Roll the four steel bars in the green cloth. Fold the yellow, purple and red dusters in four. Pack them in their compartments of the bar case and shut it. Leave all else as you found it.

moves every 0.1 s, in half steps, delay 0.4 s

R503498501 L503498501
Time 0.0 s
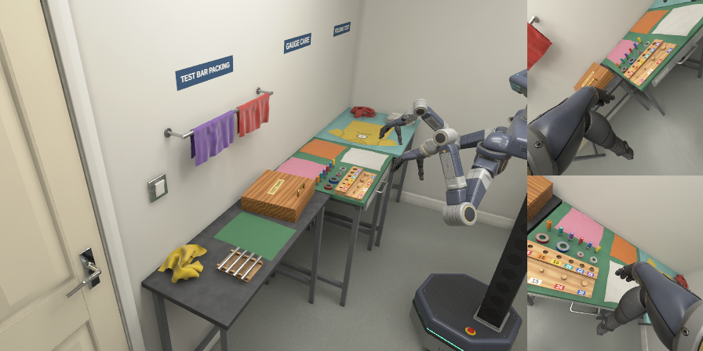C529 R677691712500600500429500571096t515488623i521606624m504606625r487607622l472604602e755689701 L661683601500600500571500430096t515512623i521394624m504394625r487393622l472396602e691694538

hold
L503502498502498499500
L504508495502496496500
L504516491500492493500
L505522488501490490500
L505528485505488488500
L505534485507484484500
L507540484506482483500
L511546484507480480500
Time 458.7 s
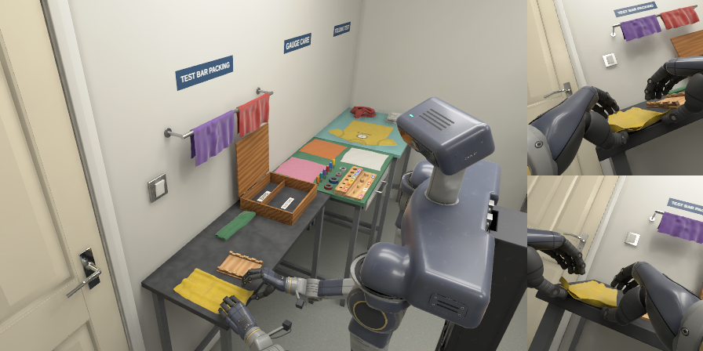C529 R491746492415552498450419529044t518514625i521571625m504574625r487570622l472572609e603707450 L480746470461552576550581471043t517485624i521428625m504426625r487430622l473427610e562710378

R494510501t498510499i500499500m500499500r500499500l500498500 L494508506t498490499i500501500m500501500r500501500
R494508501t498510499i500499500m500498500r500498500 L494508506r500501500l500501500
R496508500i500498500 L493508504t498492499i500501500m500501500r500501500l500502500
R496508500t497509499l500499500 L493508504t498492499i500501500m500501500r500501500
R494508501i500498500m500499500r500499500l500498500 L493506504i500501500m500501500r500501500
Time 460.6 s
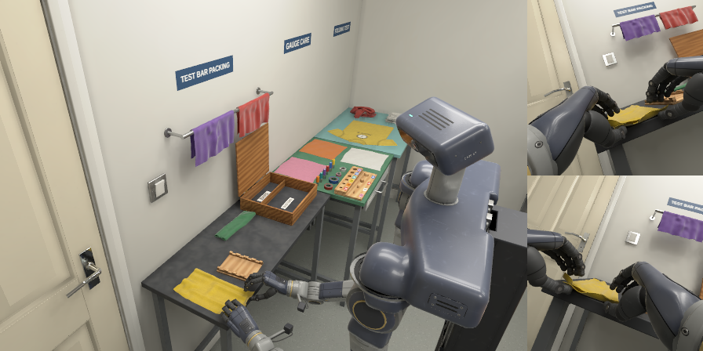C529 R493749491415552497450418528026t518525625i521564625m504567625r487563622l472565609e602706450 L481749470460551576550582471029t518476624i521433625m504432625r487435622l473432610e562710378

Rm500499500
Rt497511498 Lm500501500r500501500
Li500501500l499501500
Ri500499500r500499500l500499500
Rm500499500 Lt497492499
Lr500501500
Rt498511498r500499500 Lm500501500l500501500
Ri500499500l501499500 Lt497491499i500501500
hold
Rt497512498m500499500 Lt497491498m500501500r500501500l500501500
Lt497491498i500501500m500501500l500502500
Rr500499500l500499500 Lt497490498m500501500r500501500
Ri500499500m500499500 Lm500501500r500501500
Rt498512497i500499499 Li500501500
Rr500499500 Lm500501500r500501500
Ri500499500
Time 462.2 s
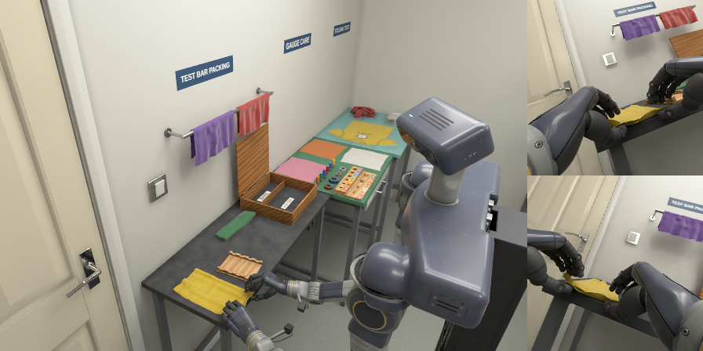C529 R493749491415552497449419528021t518526625i521561625m504563625r487559622l473561609e602706450 L481749470460551576550582471024t518475624i521436625m504435625r487438622l472437610e562710378

Ll500501500
Rt497512498 Li500501500
Lt497490498m500501500r500501500
Rl500499500
Rt498513498m500499500
Rt498513497r500499500 Lt498489498
Ri500499500l500499500
Rt497514497m500499500r500499500 Li500501500l500501500
Lm500501500r500501500
hold
Ri500499500r500499500l500499500
Rm500499500
Lt497489498l500501500
Li500501500
Rt498514497
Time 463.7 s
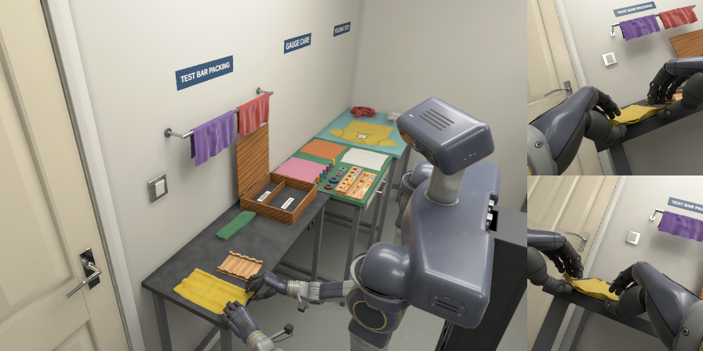C529 R493749491415552497449419528017t518526625i521557625m504560625r488556622l473558609e602706450 L481749470461552576550581471020t518474625i521439625m504438625r488441621l472439610e562710378

Lm500501500r500501500
Lt497489498
Rr500499500l500499500
Lt498488498l500501500
L489500509i500501499m500501500r500501500
hold
Ri500499500 Li500501500
Lt498488497
Rt497515497
Rm500499500 Li500501500m500501500r500501500l500501500
hold
Rr500499500
Ri500499500m500499500l500499500 Lt498488497
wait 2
R494498501t497512497i500502500m500502500r500503500l500503500 L490496506502498503500t498491498i500498500m500498500r500498500l500498500
R496496498500502504500t497504498i500509500m500507500r500509500l499510500 L495494503t497498499i500493501m500494501r500491501l500492500
R501496497t498497499i500514501m500511501r500514500l500515500 L498494501t497503499i500489501m500490501r500488500l500487500
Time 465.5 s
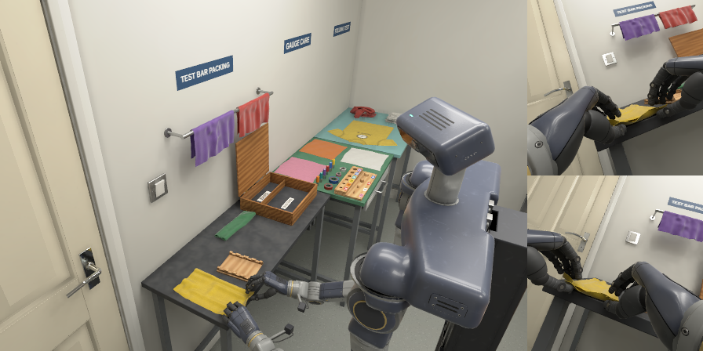C529 R493749490415552497449419528015t518527626i521556625m504558625r488554622l472556609e602706450 L481749469461552576550581471016t518472625i521442625m504441625r488444621l472442609e562710378

R503498498t498496499i500512501m500510501r500510500l500511500 L500496500t497504499i500490500m500491500r500488500
R503500498499500503500t498496499m500506500r500509500l501508500 L502500499t497503499i500494500m500495500l500493500
Re506502506 Lt496502500
Rt500499500r500503500
hold
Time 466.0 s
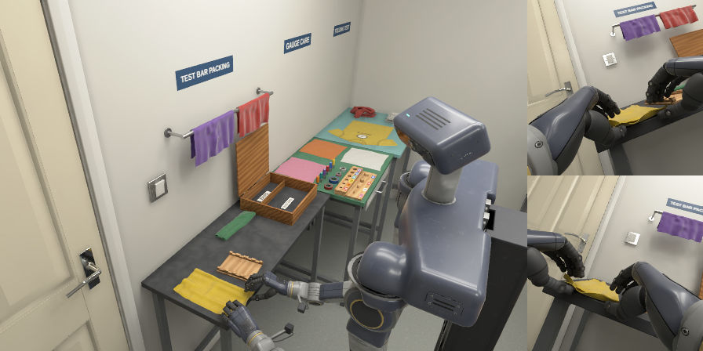C529 R493749490414551498450418529026t516526625i521566625m504566625r488565622l472568610e603706449 L481749470460551576550582471027t518475625i521434625m504433625r488434622l473432610e563710377

Rt500501500
Lt500499500
L502498499t501499500
R502498499
Re505508497 Le503508498
Re511516496 Le507516496
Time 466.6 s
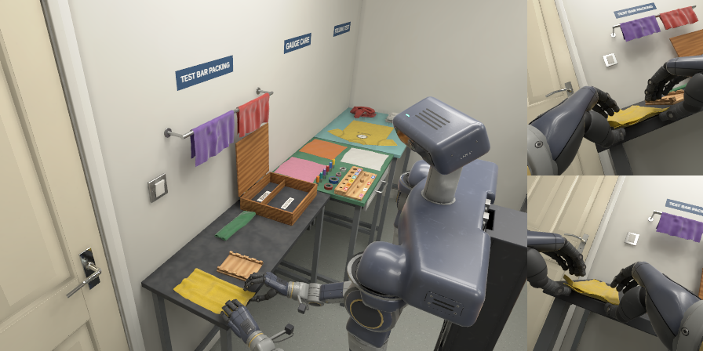C529 R493749490414550497451418529032t515523624i521570626m504570625r487571622l473573610e604707449 L481749469459551576549582472033t514478624i521430625m504430625r488429622l473427610e563710377

Re516524495 L503496501e508522493
R503496501e518528494 Le509526492
R502496499e518532494 Le511530491
Re519536496 Le511534491
Re519540496 Le511538491
Re519542496 Le511540491
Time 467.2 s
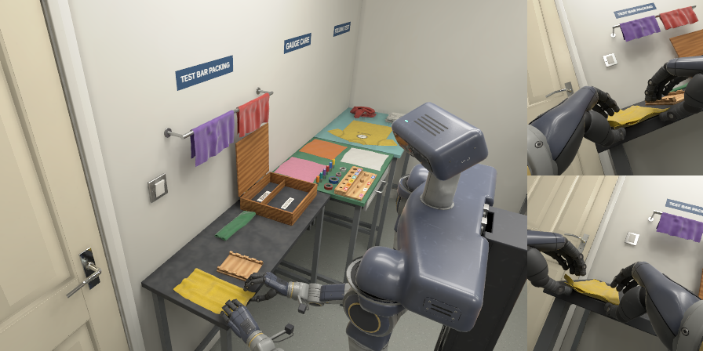C529 R493749490414550497451418529032t515523624i521570626m504570625r487571622l473573610e606710449 L481749470459551576549582472032t515477624i521430625m504430625r488429622l473427610e565713376

Re517542497 Le509540492
Re516542500 Le509540492
Re514540501 Le508538493
Re513538502 Le506536494
Re511534503 L502500499e504532495
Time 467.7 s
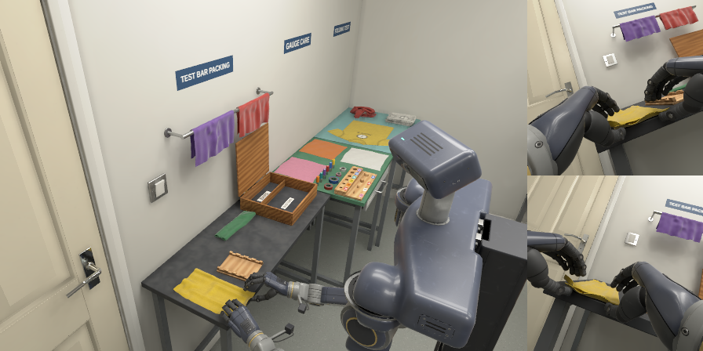C529 R493749490414550497451418529032t515523624i521570626m504570625r487571622l473573610e612722448 L481749470459551576549582472032t515477624i521430625m504430625r488429622l473427610e568725373

R502500499e508530502 Le503528498
Re506524503 Le502524499
hold
Re503510501 Le500510500
hold
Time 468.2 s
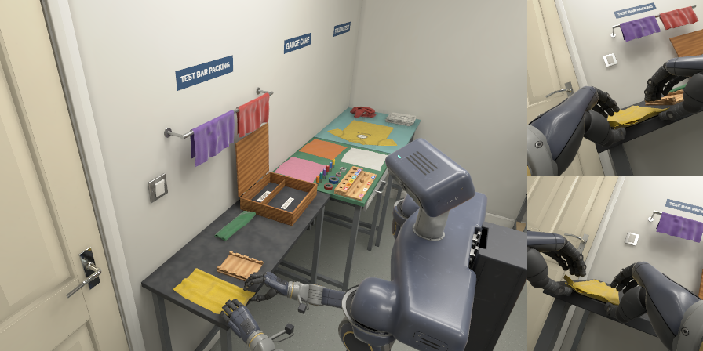C529 R493749490414550497451418529032t515523624i521570626m504570625r487571622l473573610e615731448 L481749469459551576549582472032t515477624i521430625m504430625r488429622l473427610e570733372

hold
hold
hold
R504496500502500499500 L503496498
R505492501 L503492498
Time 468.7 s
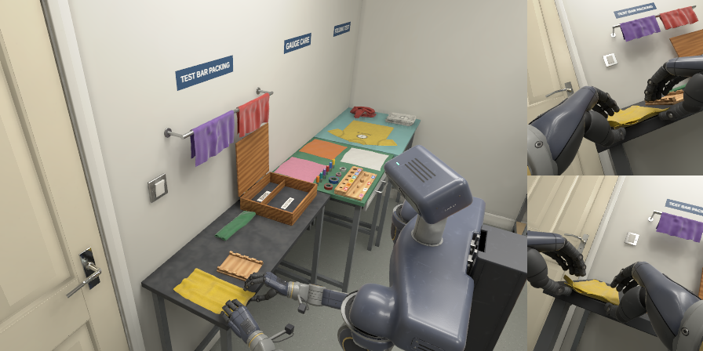C529 R493749490414550497451418529032t515523624i521570626m504570625r487571622l473573610e616735448 L481749469459551576549582472032t515477624i521430625m504430625r488429622l473427610e570737371

R504490500 L503490498
R501490502 L500490500
R497490502499498498500 L497492502
R495492503 L494492506
R493494504500500500500 L492494507
R491496508 L491496505499500498500
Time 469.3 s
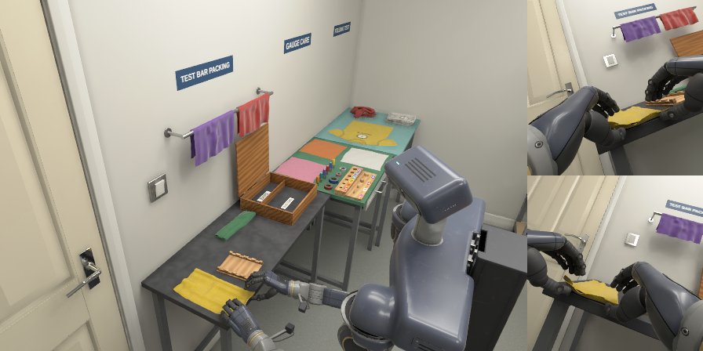C529 R494748490414551498451418529032t515523624i521570626m504570625r487571622l473573610e617735448 L482748469459551576549582472032t515477624i521430625m504430625r488429622l473427610e571736371

R490496506 L491498505
R491498505 L490496506
R493500504 L493498504
L497498502
hold
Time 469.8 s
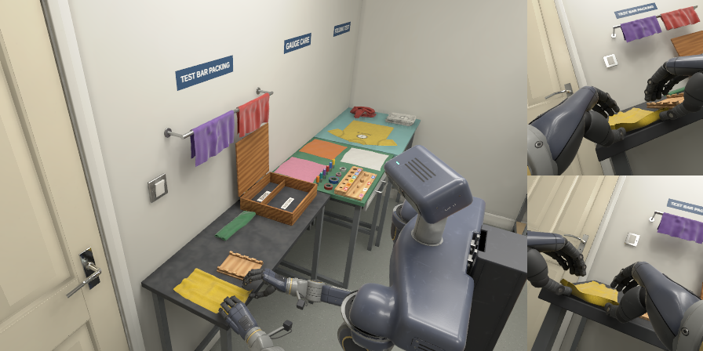C529 R491746491414551497450418529032t515523624i521570626m504570625r487571622l473573610e617736453 L479746471459551576550582471032t515477624i521430625m504430625r488429622l473427610e569737372

R502498499
L502500499
Rt500502500i500497499r500493500l500493500 Lt501496500i500501500m500501500r500506500l500506500
Rt501510498i500493498m500497499 Lt501488498i500505499m500503499
Rt500503500i500497500m500499500r500496500l500496500 Lt501495499i500502500m500501500r500505500
